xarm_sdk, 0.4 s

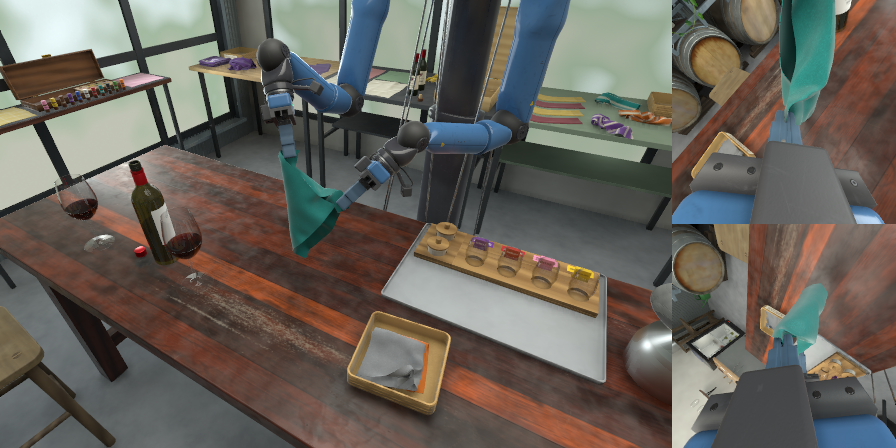R 559 -139 349, 35 46 -82, -65 -51 -57, 2. L 520 -15 239, 69 -41 -60, -71 -57 -42, 2. Base. Camera 1130 426 724, -64 -49 -59, -60 80 -1
right.set_servo_cartesian([558.6, -138.9, 348.9, -145.3, 6.5, -47.2])
right.set_gripper_position(17)
left.set_servo_cartesian([520.1, -14.8, 238.6, -144.7, -42.7, -76.9])
left.set_gripper_position(18)
base.move(0.0, 0.0, 0.0)

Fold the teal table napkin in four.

right.set_servo_cartesian([547.5, -151.2, 348.4, -140.4, 15.4, -51.0])
right.set_gripper_position(39)
left.set_servo_cartesian([511.4, 2.3, 264.2, -141.5, -32.2, -80.6])
left.set_gripper_position(49)
base.move(0.0, -0.1, 0.0)
